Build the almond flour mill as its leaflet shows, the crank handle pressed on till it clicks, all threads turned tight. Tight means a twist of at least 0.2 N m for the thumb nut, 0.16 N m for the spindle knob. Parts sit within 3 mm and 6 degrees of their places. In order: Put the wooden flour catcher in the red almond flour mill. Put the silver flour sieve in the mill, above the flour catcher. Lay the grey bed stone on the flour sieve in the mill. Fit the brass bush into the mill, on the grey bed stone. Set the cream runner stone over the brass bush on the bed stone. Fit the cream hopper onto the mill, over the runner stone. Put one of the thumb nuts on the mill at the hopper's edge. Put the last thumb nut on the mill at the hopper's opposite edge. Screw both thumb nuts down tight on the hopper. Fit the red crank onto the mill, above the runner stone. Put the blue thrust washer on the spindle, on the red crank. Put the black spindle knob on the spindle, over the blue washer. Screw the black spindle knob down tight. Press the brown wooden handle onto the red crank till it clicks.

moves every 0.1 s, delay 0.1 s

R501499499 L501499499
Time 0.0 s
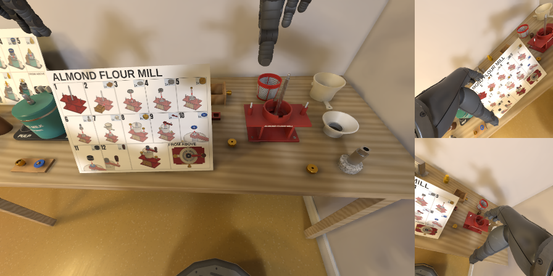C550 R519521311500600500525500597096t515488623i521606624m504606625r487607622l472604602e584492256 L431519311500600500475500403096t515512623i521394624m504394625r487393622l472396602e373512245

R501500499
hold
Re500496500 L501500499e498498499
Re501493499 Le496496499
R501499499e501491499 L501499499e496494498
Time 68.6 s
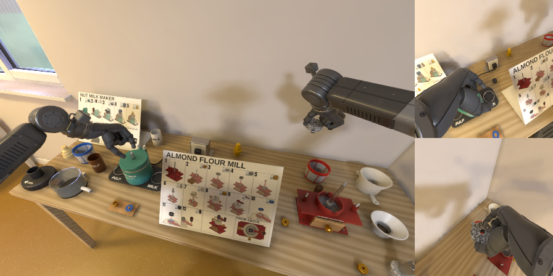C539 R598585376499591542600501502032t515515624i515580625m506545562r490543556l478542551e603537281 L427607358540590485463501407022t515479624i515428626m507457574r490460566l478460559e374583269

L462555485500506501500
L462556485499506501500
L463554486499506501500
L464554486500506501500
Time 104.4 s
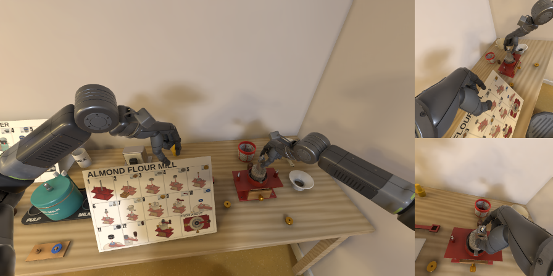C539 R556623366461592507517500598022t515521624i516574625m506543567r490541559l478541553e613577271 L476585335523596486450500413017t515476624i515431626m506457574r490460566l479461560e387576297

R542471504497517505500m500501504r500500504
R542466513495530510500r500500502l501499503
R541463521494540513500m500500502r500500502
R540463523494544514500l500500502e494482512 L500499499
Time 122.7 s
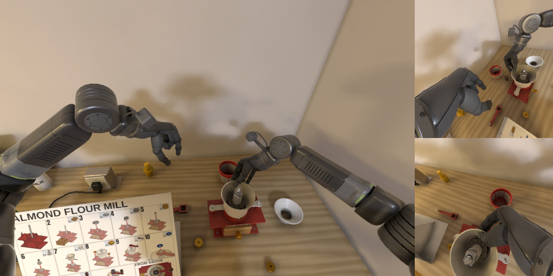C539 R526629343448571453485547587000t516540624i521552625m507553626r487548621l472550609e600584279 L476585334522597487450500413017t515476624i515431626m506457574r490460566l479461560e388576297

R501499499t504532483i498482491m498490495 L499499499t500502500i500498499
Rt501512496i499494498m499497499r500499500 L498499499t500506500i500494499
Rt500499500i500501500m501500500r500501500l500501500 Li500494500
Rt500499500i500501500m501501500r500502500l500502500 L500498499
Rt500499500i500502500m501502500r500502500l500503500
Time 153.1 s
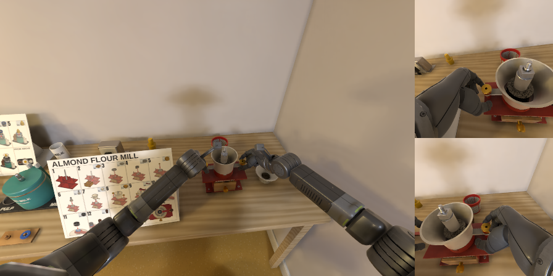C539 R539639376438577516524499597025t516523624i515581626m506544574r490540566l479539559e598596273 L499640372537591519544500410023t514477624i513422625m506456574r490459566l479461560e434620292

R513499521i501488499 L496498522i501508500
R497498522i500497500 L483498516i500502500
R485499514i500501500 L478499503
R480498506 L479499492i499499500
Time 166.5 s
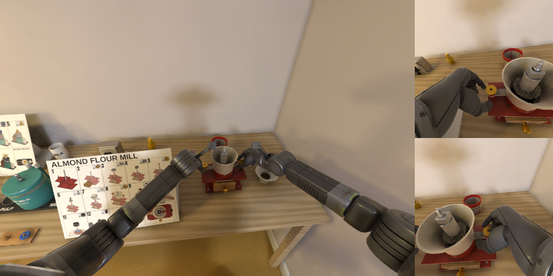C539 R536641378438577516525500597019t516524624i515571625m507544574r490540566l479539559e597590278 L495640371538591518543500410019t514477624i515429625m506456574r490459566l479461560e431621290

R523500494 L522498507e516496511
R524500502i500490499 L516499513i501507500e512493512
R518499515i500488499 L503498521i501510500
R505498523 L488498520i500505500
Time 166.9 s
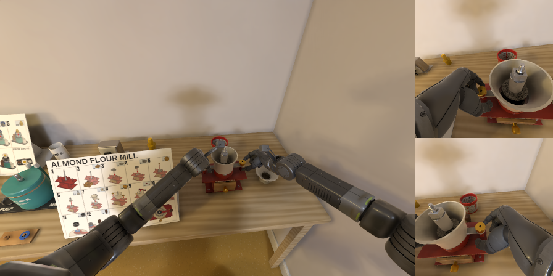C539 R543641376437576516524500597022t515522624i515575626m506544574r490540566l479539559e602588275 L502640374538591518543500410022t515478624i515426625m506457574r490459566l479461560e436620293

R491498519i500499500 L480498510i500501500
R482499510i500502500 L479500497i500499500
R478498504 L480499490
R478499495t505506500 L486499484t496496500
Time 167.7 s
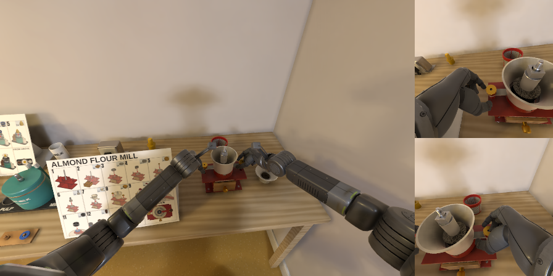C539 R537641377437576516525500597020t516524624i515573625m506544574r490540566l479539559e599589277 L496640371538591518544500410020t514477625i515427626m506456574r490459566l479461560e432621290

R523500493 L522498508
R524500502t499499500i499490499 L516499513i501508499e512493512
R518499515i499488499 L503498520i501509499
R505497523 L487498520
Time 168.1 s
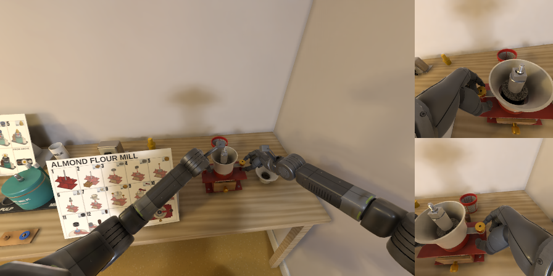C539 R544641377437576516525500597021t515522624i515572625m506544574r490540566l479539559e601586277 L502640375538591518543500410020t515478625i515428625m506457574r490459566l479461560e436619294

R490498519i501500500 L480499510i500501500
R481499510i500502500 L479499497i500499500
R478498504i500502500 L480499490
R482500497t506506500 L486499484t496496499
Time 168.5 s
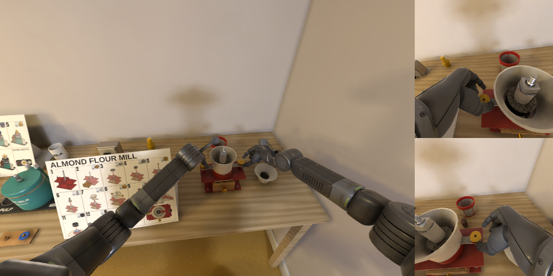C539 R542640383437576515524500597025t510517624i515570625m507544574r490540566l479539559e595586281 L496640379538591518543500410023t519481625i515430625m506457574r490459566l479461560e433619294

R495500489t507509500 L498499477t496494499
R507500486t505508500 L511500478t498497499
Rt501502500 L519499489t500499500
Rt499499500 L521498501t501501500
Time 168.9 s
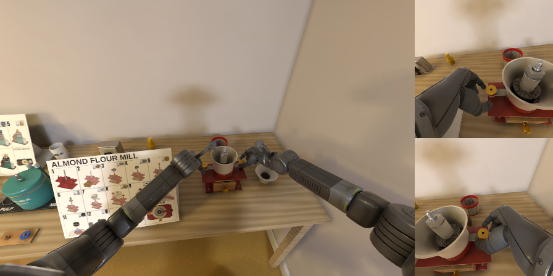C539 R540641380438577516525500597019t516524624i515571625m507544574r490540566l479539559e598587279 L495640371538591518543500410019t514477624i515429625m506456574r490459566l479461560e431621290

L523499508
L516499514i501509499e513494512
Rt499499500 L501499521i501511499e504491513
L487498520i501505500e494492510
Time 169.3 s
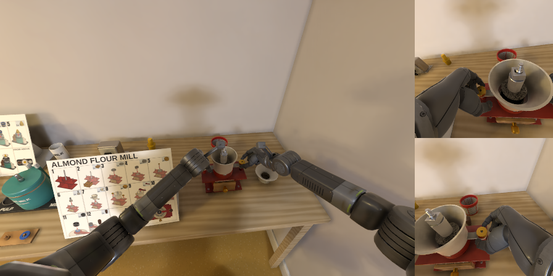C539 R540641380437576516525500597020t516523624i515571625m507544574r490540566l479539559e598587279 L502640374538591518543500410022t515478624i515426625m506457574r490459566l479461560e437620293

L481498509i500500501
L486499495i500499500
L495499486
L501499486t496496500
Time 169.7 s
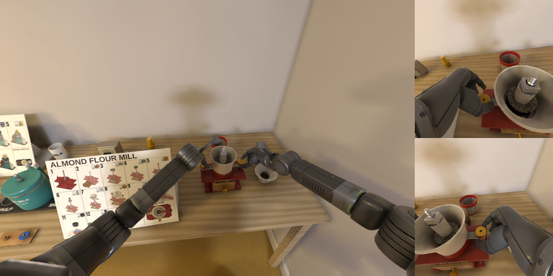C539 R540641379437576516525500597020t515522624i515571625m507544574r490540566l479539559e598587279 L497640378538591518543500410023t518481625i515429626m506457574r490459566l479461560e433618294

L503499491
Lt499499500
R500499499
Lt501500500
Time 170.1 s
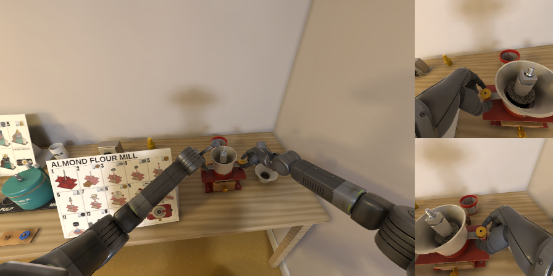C539 R540640380437576516525500597020t515522624i515571625m507544574r490540566l479539559e598587279 L497640375538591518543500410020t514477625i516429625m506456574r490459566l479461560e433620293

L499498497
L496498489
L493499483501500500500
L501500487
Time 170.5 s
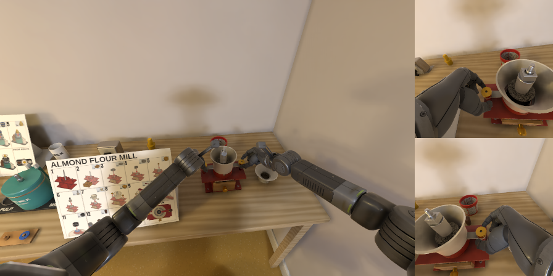C539 R540640379437576516525500597020t515522624i515571625m507544574r490540566l479539559e598586279 L496640373538591518543500410021t515478625i515426625m506456574r490459566l479461560e432620292

L512499497
L520499505i500505500
L521499511i501508500
L510499518i502511499
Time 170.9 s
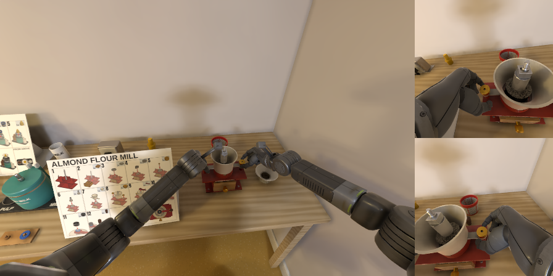C539 R541640380437576516525500597020t515522624i515571625m507544574r490540566l479539559e599587279 L500640373538591519544501410024t515478625i514421626m506456574r490459566l479461560e434621291

L495498523i501511499
L483498515i500502500e490492507
L480499502i500498500
L480499492t499500500
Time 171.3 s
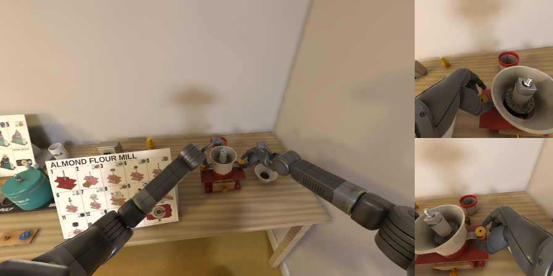C539 R540641379437576516525500597020t515522624i515571625m507544574r490540566l479539559e598587279 L498640379538591519543500410020t517479625i516431625m506457574r490459566l479461560e435618295

L481499488
L491498481t494494499i499499500
L506499475t495492498
L517499483t499498499
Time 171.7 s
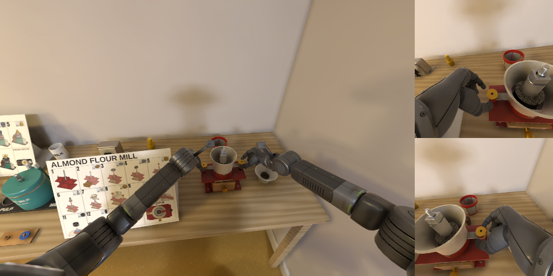C539 R540641380437576516525500597020t515522624i515571625m507544574r490540566l479539559e598587279 L493640374538590519543501410021t514478625i515429625m506456574r490459566l479461560e429620292

L520499496t501500500
L521499506
L520499510i502506500
L509500517i502509499
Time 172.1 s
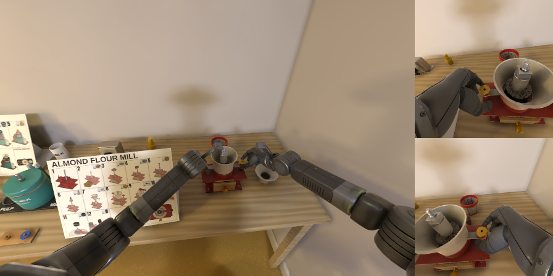C539 R541641380437576516525500597020t515522624i515571625m507544574r490540566l479539559e598587279 L500640373538591519544501410023t514477624i514421626m506456574r490459566l479461560e434621291

L495499523i502509499
L483498516i500502500
L480498502i499499500e484497500
L480499492
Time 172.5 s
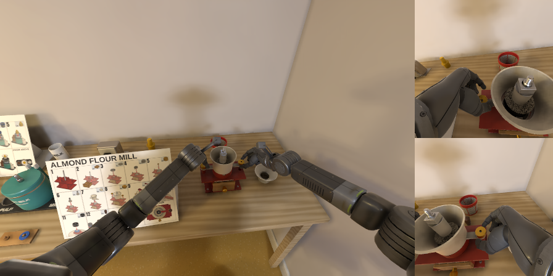C539 R540641379437576516525500597020t515522624i515571625m507544574r490540566l479539559e598587279 L498640380538590519543500410021t517479625i516430625m506457574r490459566l479461560e435619295

L481499488
L491498480t495493499
L505499475t496492499
L516499483t499497500
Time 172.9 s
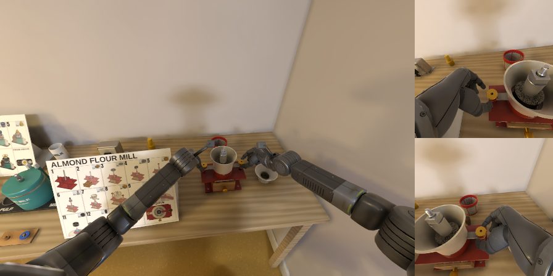C539 R541641380437576516525500597020t515522624i515571625m507544574r490540566l479539559e598587279 L494640372538590519543501410019t514477624i515429625m506456574r490459566l479461560e429621290

L520500496t501500500
L521499506t501502500
L521499510i502505500
L510499518i502509500
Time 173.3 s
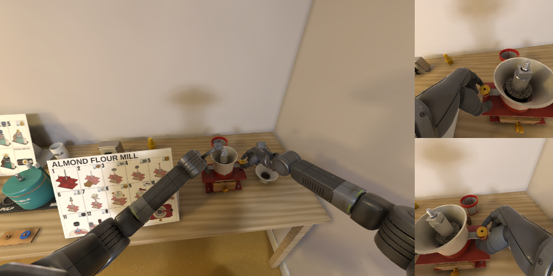C539 R541641380437576516525500597020t515522624i515571625m507544574r490540566l479539559e598587279 L500640373538591519544501410023t514477624i513421625m506456574r490459566l479461560e434621291

L495498523i502509500
L483498516i500502500
L479499502
L480499491i499498500e481501494
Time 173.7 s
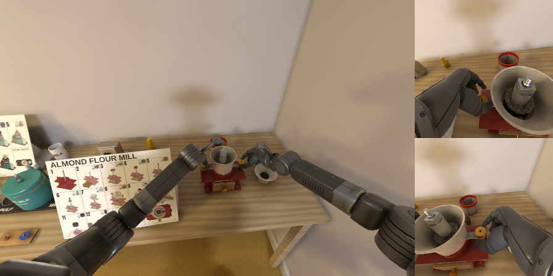C539 R540641379437576516525500597020t515522624i515571625m507544574r490540566l479539559e598587279 L498640380538590519543500410021t517479624i516430625m506457574r490459566l479461560e435619295

L481499489t496497500
L495499490t494494499
L511499492t496492499
L515499495t498495499
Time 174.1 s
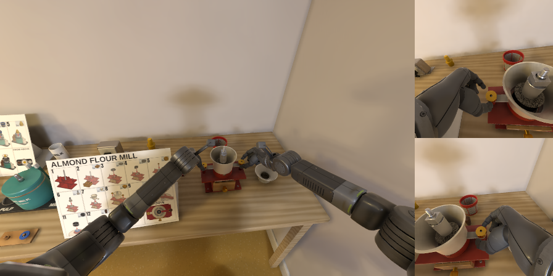C539 R540640380437576516525500597020t515522624i515571625m507544574r490540566l479539559e598587279 L494640376538590519543501410021t514479624i515429625m506456574r490459566l479461560e430619293

Lt500499500
Lt501501500
L500498498
hold
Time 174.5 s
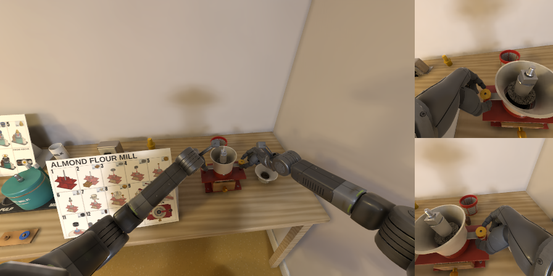C539 R540641380437576516525500597020t515522624i515571625m507544574r490540566l479539559e598586279 L497640375538591519543501410019t514477624i515429625m506456574r490459566l479461560e432620293

R500499499500496499500 L500499499500498500500
R500499500500490499500 L500499499500494500500
R500499501500484499500 L501499498500488500500
R500499501500481500500 L501499497500481500500
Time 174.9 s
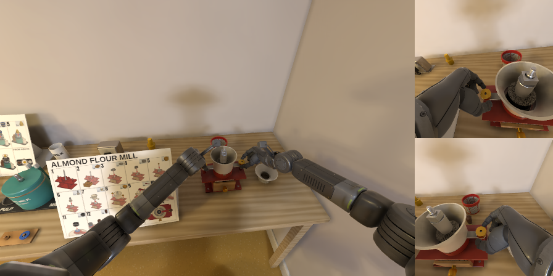C539 R541641380437577510516500599020t515522624i515571625m507544574r490540566l479539559e597586280 L497640375537591521548500412020t514477624i515429625m506456574r490459566l479461560e434620293

R499498500501483500500 L501499497500478500500
R499498499501490501500 L501499497500481500500
R499499499 L500499498500487500500
hold
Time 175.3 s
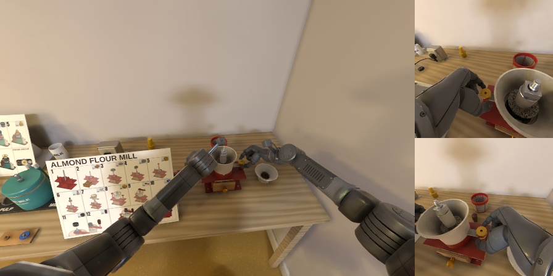C539 R540641380436576498497500600020t515522624i515571625m507544574r490540566l479539559e591589282 L497640375531591530569500428020t514477624i515429625m506456574r490459566l479461560e443622292

R499498499
hold
L500499499
Rt500501500i500499500 Li500502500
Rt500507500i500493500 Lt501494500i500507500
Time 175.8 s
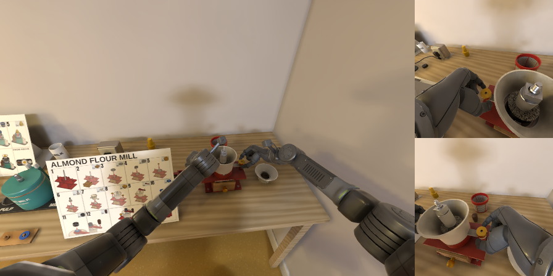C539 R540641380436577499497500600020t515522624i515571625m507544574r490540566l479539559e591589282 L497640375530591530572500430020t514477624i515429625m506456574r490459566l479461560e445622292

Rt500506500 L500499500500501500500i500507500
Rt501514497i502486497m500500499r500500499l500501499 Lt502486497i502514496m500500499r500500499l500500499
R500499498500501500500t503527490i505472489m500500497r500500497l500500498 Lt503474491i505528489m501500497r500500497l501500497
Rt505540480i508460478l501500497 L501499499500501500500t505461481i507539479
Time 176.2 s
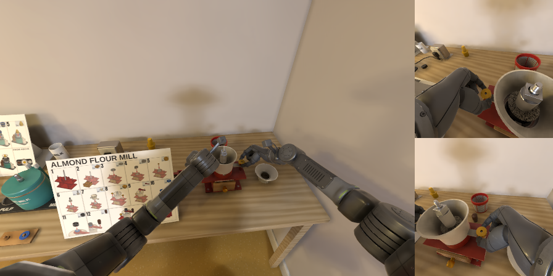C539 R540641380436577499498500600011t515529624i516566625m507544573r490540565l479539559e591589282 L497640375530591530571500430011t516471624i516434625m506456573r490459565l478461559e445622292

R499498498500501500500m500500497r500500497l501500497 L501498499m500500497r500500497l501499497e497497503
Rt505540480i506459477m500500497r500500497 L500498499500501500500t505461480i503540478m500500497r500500497
R500498499500502499500m500500497l500500498 L499498498500502500500m500500497l500500498
R501498498500507499500m500500497r500500497l500500498 L498498497500505500500m500500497r500500497l500500498
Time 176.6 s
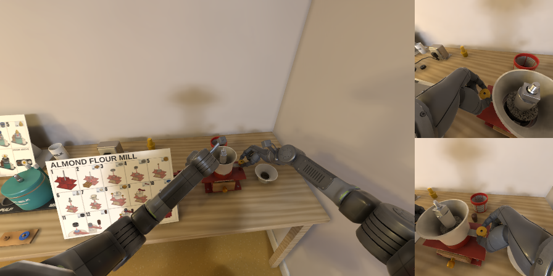C539 R540641379436577499499500600010t515530624i515565625m507544569r491540561l479539555e592589281 L497640375530591530570500429008t514469623i517435625m506456569r490460561l479460555e444621292

R501498497500513499500 L498499498500510500500m500500497l500500498
R500499496500517500500t506540479i508460478m500500497r499501497l500501498e514493495 L498499499500513500500
R500499496500519500500e511499494 L498498499500514500500t506462480m500500497r500499498l500499498
R500499496500519501500m500500497l500501498 L498498499500515500500
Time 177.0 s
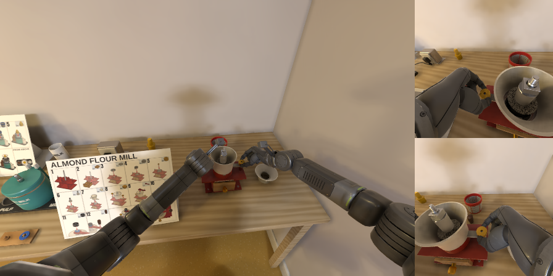C539 R540641379437577511517500599009t514531623i516566625m507544566r490541558l479540553e596586280 L497641375534590525560500420009t517469623i516435625m507456566r490460559l479460553e440621292

R500499497500520500500 L498498499500515500500
R500499497500521500500t508537481i508458477m500501498r500501499l500501499 L498498499500516500500i508540479m500499498r499499499l500499499
R500500497501526500500 L499498500500519500500
R500500496501529500500 L499498500499522499500
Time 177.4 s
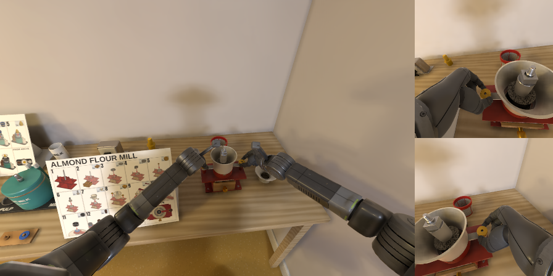C539 R540640379442577527543501590009t512532623i516567625m507545563r490541557l478541551e598590276 L497640375538591518541501409009t520469623i515435625m507456563r490458557l478459552e433620292

R499499496501532500500r500502499e476524498 L499498500499524499500t499461480r500499499
R500499497500530500500 L499497500500523499500
R500498498501519500500 L499497500500515500500
hold
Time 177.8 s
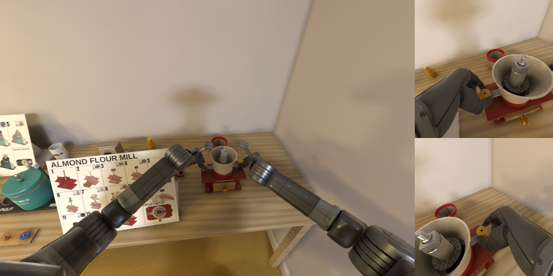C539 R540641379457577548575500566009t514532623i516567625m507545563r490543556l478541551e590600275 L498641375542590505512500401009t519469623i515435625m507455562r490457556l478458551e425617294

Rt509538480
Lt500462481i508539479
Rt508537482i507460479 Lt500463482i508538480
Rt504519494i503479493 Lt499481493i503520493
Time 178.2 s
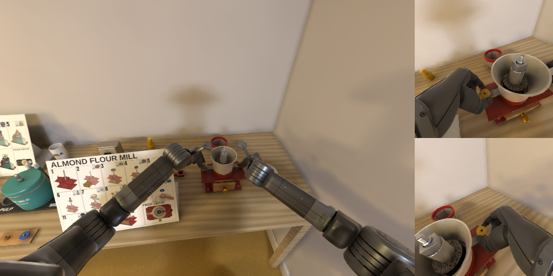C539 R539641379459576550577500564009t514532623i516567625m507545563r490543556l478541551e588601275 L497641375542591504510500400009t518469623i515435625m507455562r490457556l478458551e424616294

Rt499500500i500501500 Lt501500500i500500501
Rt500499500 Lt500501500i500499500
Rt500499499i500502500 Lt500501500i500499500
Rt500500499i500502500 Lt500501499i500499499
Rt500499499i500503500 L500499499t500502499i500498499
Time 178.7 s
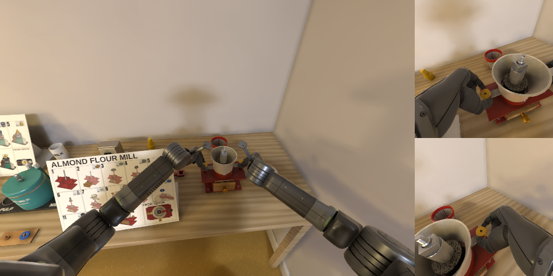C539 R540641379459576550577500564014t514528624i516568625m507545563r490543556l478541551e588601276 L497640376542591504510500400013t519472624i515432625m507455562r490457556l478458551e424616295

Rt500494500i499503500m500499505r500499502l501498502 Lt498506500i500494500m500501505r500502503l500500502
Rt501493501i499501500m500498507r500498506l501498505 Lt497506501i500495501m500502507r500502506l501502505
R500498499500496500500t501495501m500498508r500498504l501498505 L501499498500497500500t497503501i500498501m500501509r500502506l500501503
R501499499500490500500t501499501m500500506r500497504 L501499498500492500500i500501500m500500506r500500502l501502505
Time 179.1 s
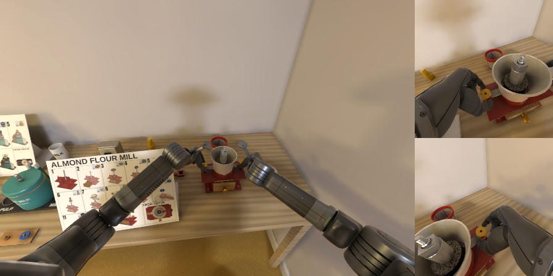C539 R540641379459576550577500564020t514523623i515571625m507544567r490542558l479540553e588601276 L497640376542591504510500400020t517477624i515427625m507457567r490459559l478459553e424616295

R502500500499480500500r500498504l500500502 L501499498500485500500m500499504r500500502
R502500501499471500500l500500502 L501499497500478500500r500500502e518508497
R503499502500466500500m499500502 L502499496500474500500t499500500l500500502
R503498502501471500500r500501502l500500502 L502499497501477500500m500500501r500500502
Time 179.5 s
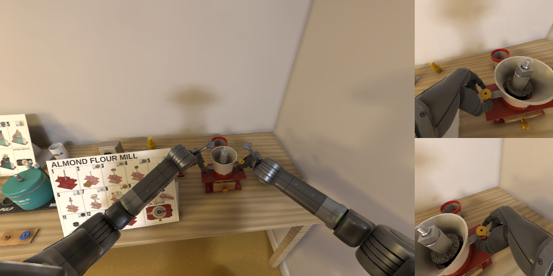C539 R540641379446577534554500584021t515522624i515571625m507544573r490539564l479539558e596595276 L497640375540590514533499406021t516478624i515428625m507456573r490460564l479461558e431619293

R503497502501477500500m500500501 L501499498500482500500r500500502
R501497501500480500500e502480510 L500499498500485501500
R501497502500481500500 L500498498500485501500r500500501
R500498502500481500500 L501499498500486500500
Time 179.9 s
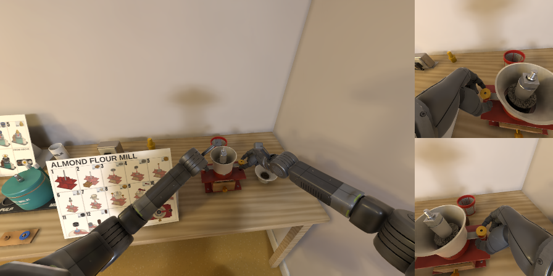C539 R540641379439577517527500596021t515522624i515571625m506543574r490540566l478539559e598588278 L497640375536590523554500416021t515478624i515428625m507457574r490460565l478461560e436621292

R500498501500482500500 L501499499500486500500
R499498500500482501500 L500499499500487500500
R498498499501487501500 L500499498500491500500
L500499499
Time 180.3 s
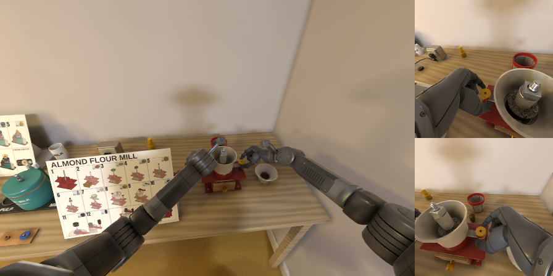C539 R541641380436577501502500600021t515522624i515571625m506543574r490540566l478539559e593588281 L497640375531591529569500428021t515478624i515428625m507457574r490460566l479461560e443621292

hold
hold
R500499499
Rt500504500i500496500 Lt500496500i500504500
Rt500510500i500490500 Lt500490500i500509500
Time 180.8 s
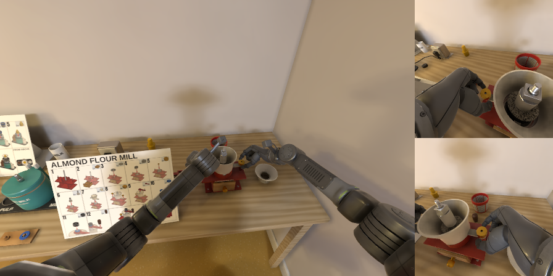C539 R540641380436577499497499600021t515522624i515571625m506543574r490540566l478539559e591589282 L497640375530591530572499430021t515478624i515428625m507457574r490460566l479461560e445621292

R500499498500501500500t501508499i501493499m500500499 L500499499500501500500t500497500i500503500
Rt502520494i503480493m500500497r500500498l501501498 Lt501486496i502515496m500500498r500500498l500500498
R500499498500501500500t504534485i506466484r500500497 L500499498500501500500t503472488i505529488m500500497r500500497
R500499498500501500500t505539480i507460478m500500497r500500497l501500497 L500499498500501500500t505460480i508540479m500500497r500500497l501500497
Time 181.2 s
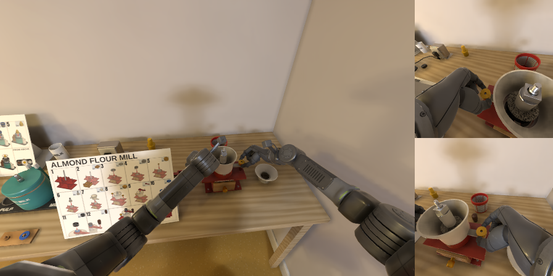C539 R540641379436577499498500600011t515529624i516567625m507543573r490540565l479539559e592589281 L497640375530591530571499430012t515471624i515433625m507457573r490460565l478461559e445621292

R500498498m500500497r500500497l500500498 Lt505462481m500500497r500500497
R500498499500501499500t506539480i508458477m500500497r500500497l500500498 L499498498500501500500t504461480i508541478m500500497r500500497l501499498
R500498499500504499500m500500497r500500497l500500498 L499498498500503500500m500500497r500500497l501499498
R500498498500510500500m500500497r500500497l501501498 L498498499500508500500m500500497r500500497l500500498
